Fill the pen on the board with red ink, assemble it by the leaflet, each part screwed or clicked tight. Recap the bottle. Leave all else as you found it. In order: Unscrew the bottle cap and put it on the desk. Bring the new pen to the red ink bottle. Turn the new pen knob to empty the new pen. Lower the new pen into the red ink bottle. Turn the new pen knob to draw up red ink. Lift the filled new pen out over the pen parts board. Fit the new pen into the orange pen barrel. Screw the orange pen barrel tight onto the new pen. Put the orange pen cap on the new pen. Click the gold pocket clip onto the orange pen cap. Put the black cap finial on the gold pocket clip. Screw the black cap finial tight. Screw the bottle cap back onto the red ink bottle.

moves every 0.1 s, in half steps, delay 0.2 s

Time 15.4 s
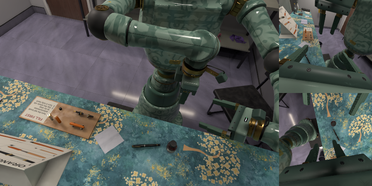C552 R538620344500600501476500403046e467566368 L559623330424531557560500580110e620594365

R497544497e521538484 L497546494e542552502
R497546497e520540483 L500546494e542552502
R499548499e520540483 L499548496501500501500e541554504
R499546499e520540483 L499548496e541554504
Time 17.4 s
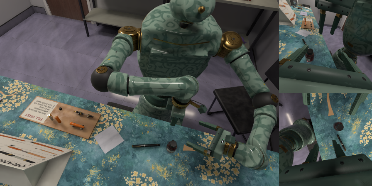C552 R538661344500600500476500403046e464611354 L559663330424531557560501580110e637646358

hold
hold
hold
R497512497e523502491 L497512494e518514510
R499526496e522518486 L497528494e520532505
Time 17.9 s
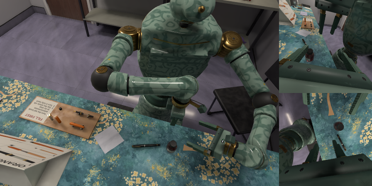C552 R538661344499600500476500403046e464611354 L559663330424531557560501580110e637646358

R499538496e521532481 L497538494e523546505
R499532496e521528481 L499532496e526544505
R497516500e521512487 L499518499e526526508
L497504500e521508510
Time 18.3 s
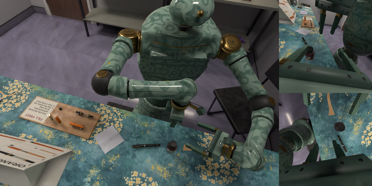C552 R538666344499600500476500403046e464616352 L559668330424531557560500580110e637652358

hold
L499504499500500500500
hold
L497504497500500500460
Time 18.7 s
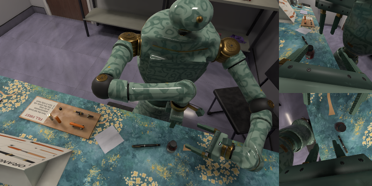C552 R538667344499600500476500403046e463618351 L559669330424531557560501580110e638655358

R498504490500504500500 L494506489
R500502475500510500500 L488512477
R502502452500518497500 L478522459
R502502429500528497500 L468532438
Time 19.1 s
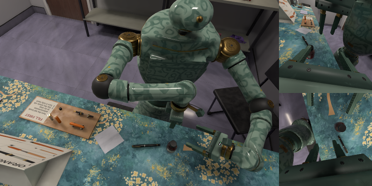C552 R538667344499600500475500403046e464618351 L559670330424531557560501580077e638655357

R502510424500532500500 L465542438
R502520432500528500500 L467548454
R502530452499518499500 L473552476
R501542476499510499500 L477554495
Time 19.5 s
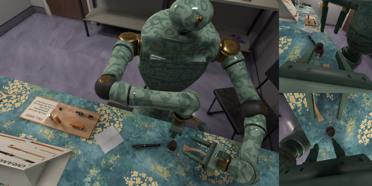C552 R539667330500600500457500410046e467619350 L554676319424531557560501580070e624653351

R498542490 L482546502
R499532496 L487532502
R497518497 L492520500
R499510499
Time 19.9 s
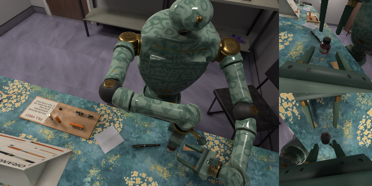C552 R539675324500600500449500414046e469623350 L549686317423531557560501580070e616655350

L499506496
hold
L499504496501500499500
hold
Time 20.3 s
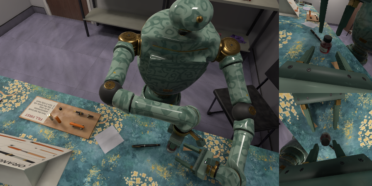C552 R539677324500600500449500414046e469625350 L548688318423531556560501580070e615656350

hold
R497502500
hold
hold
R499504499
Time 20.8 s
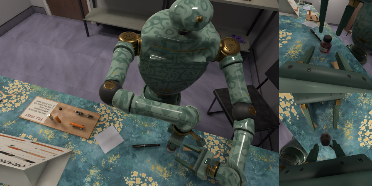C552 R539677324500600500449500414046e469625350 L548688318424531557560500580070e615656350

R499508499 L492506500
R499512499 L484508504
R497518497 L475510514
R496524499 L466512520
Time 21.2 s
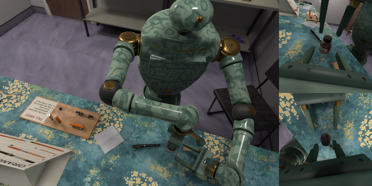C552 R539677324500600500449500414046e469625350 L547688319424531557560501580070e615656350

R497526500 L463514523
R499524499 L463514523
R497520497 L470510516
R497514497 L482508507
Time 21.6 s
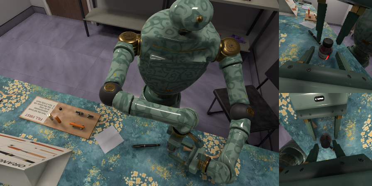C552 R539682324500600500449500414046e469627350 L540690324424531557560500580070e616660352

L490506502
R499504499
hold
R499504499501500499475 L499504496500500500466
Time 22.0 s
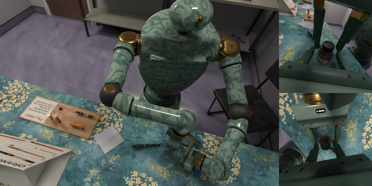C552 R539684324500600500449500414046e469629350 L537691326424531557560500580070e615662353

hold
hold
R499502499
hold
hold
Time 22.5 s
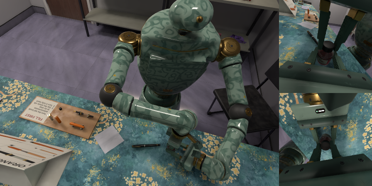C552 R539684324501600500449501414029e469629350 L537691326424531557560500580045e615662353

hold
hold
L494508494
L496510493
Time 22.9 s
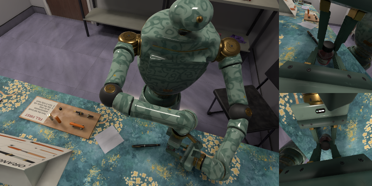C552 R539684324501600500449501414029e469629350 L537691326424531557560501580045e615662353

L496510493
hold
hold
R500502500500454500500
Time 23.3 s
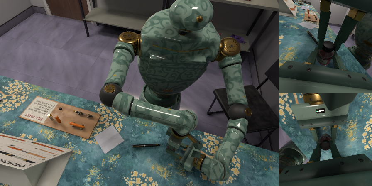C552 R539684324500600500449500414029e469629350 L537691326424531557560500580045e615662353

R500502500500408500500
R501502501501388499500
R500502500501388499500 L496510496500502500500
R500502500500388500500
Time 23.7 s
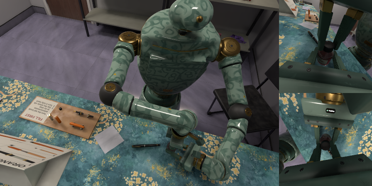C552 R539684324500600500479500402029e469627350 L537691326423531556559501581045e615662353

R500502500500388500500
R500502500500390500500
R500502500500392500500
R500502500501390499500
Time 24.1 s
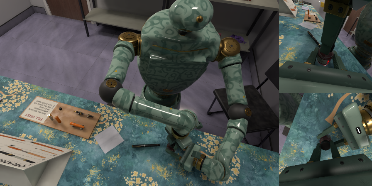C552 R539684324500600500559500419029e470622350 L537691326423530557560501580045e614662353

R501502499501392499500
R503502500500390500500
R503502500500388500500
R503502500501390499500
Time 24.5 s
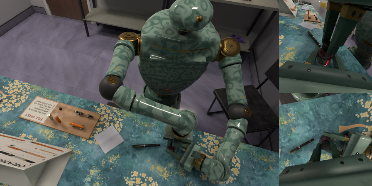C552 R539683324500600500599500488029e470618350 L537691326424530557560501580045e614662353

R501502499501390499500
R501502501501388499500 L496510496
R501502501501390499500
R503502500501390499500
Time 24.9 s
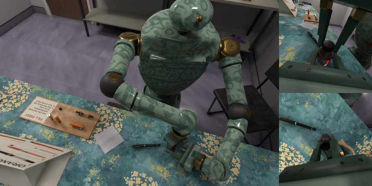C552 R539683324499600500576501565029e472614350 L537691326423530557560501580045e614662353

R503502500503390500500
R503502500503390500500
R501502501501390499500
R501502501501390499500
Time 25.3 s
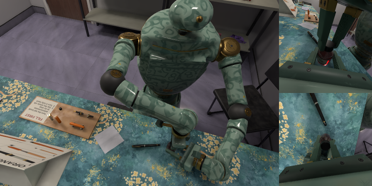C552 R539683324499600499503501600029e472611350 L537691326423530557560501580045e615662353

R501502501503390500500
R501502501503392500500
R501502501503390500500
R501500501501390499500
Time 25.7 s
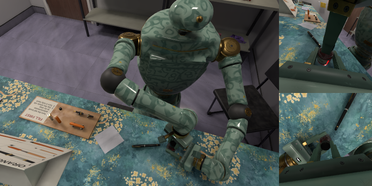C552 R539683324499600499428500570029e473609351 L537691326423530557560501580045e615662353

R501500501501390499500
R501500501503390500500
R501500501503398500500
R501502501501436499500
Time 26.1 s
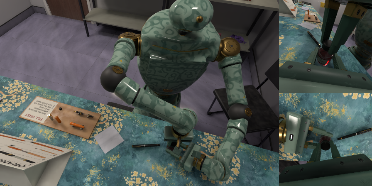C552 R539683324500600499400500494029e473608351 L537691326423530557560501580045e615662353

R501502501501476499500
hold
hold
R499504499500500500500
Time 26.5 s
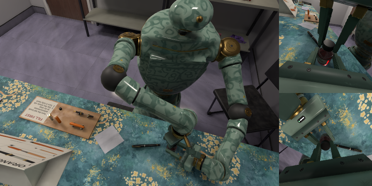C552 R539683324500600499415500448029e473607351 L537691326423530557560501580045e615662353

hold
hold
hold
R497504497
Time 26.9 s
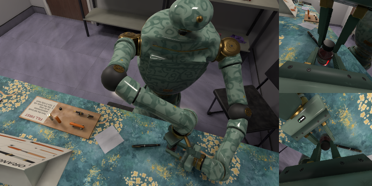C552 R539683324500600499415500448029e474607351 L537691326423530557560501580045e615662353

hold
hold
hold
R499504499500500500513
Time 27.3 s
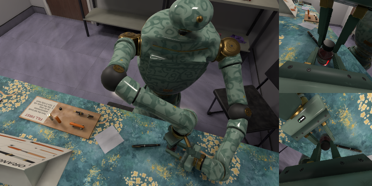C552 R539683324500600499415500448029e473607351 L537691326423530557560501580045e614662353

R500502500500504500500
R500500500501516499500
R500502500501552499500
R499504499500588497500
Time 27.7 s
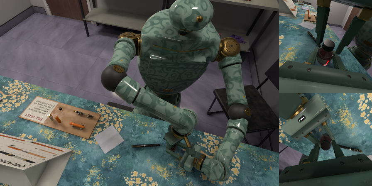C552 R539683324500600499414500449042e474607351 L537691326423530557560500580045e614662353

R497504497499604499500
R497504497500608500500
R499504496500608497500
R499502496500610497500
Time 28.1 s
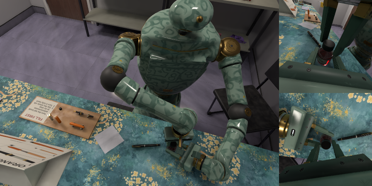C552 R540683324501600499400501504042e473608351 L537691326424530557560500580045e614662353

R497502497499608499500
R499504499500606500500
R499504499501608499500
R497504497500608497500
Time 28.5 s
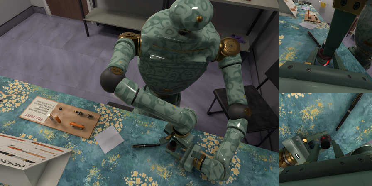C552 R540682324501600498435502576042e472609351 L537691326424530557560500580045e614662353

R497504497499608499500
R497504497499608499500
R497504497499608499500
R497504497500600497483
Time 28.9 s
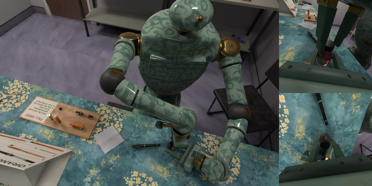C552 R540682324500600499512501599042e472611351 L537691326424530557560500580045e614662353

R497504497501558499500
R500504500503506500500
R500504500501452501500
R500504500500410500494
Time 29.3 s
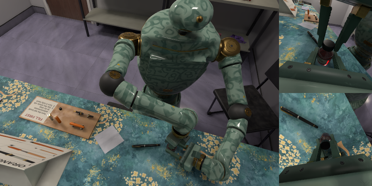C552 R539683324500600499571501570029e471613350 L537691326424530557560501580045e614662353

R499502501501392501500
R500502500501390501500
R500502500501390501500
R500502500501388501500 L497510494
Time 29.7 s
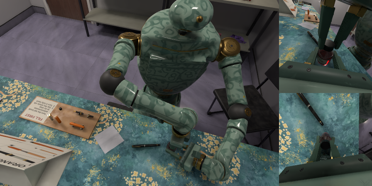C552 R539682324500600498524502597029e472611351 L537691326423530557560501580045e614662353

R499502499501390501500
R499502499501390501500
R499502499501388501500
R500502497501390501500
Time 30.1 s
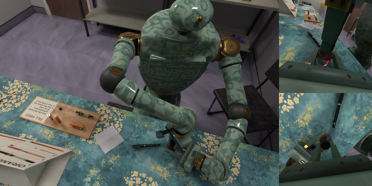C552 R539682324501600499445501583029e472609351 L537691326423530557560501580045e614662353

R500502497500392500500
R500502497499392501500
R499502499499390501500
R501502499501398501500
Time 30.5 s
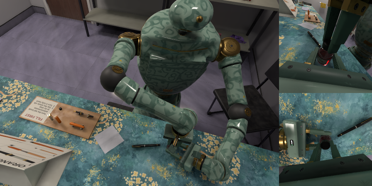C552 R539682324501600500401501515029e473607351 L537690326423530557560501580045e615662353

R501500499503438500500
R501496499501480499500
R501496499500496497500
hold
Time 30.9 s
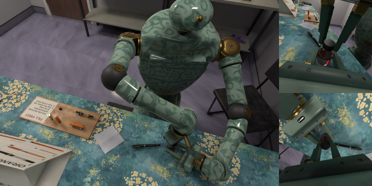C552 R539682324500600500414500449029e474606351 L537690326423530557560501580045e614662353

R500502497
hold
hold
L499504496500500500500
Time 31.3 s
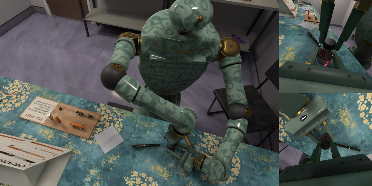C552 R539681324501600500415500447029e473606352 L537691326423530557560501580045e614662353

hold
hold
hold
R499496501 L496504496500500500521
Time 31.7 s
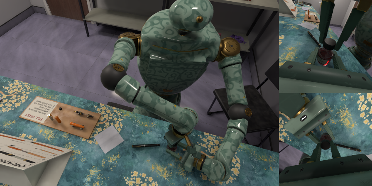C552 R540681324501600500415501447029e473606352 L537690326423530557560501580045e615662353

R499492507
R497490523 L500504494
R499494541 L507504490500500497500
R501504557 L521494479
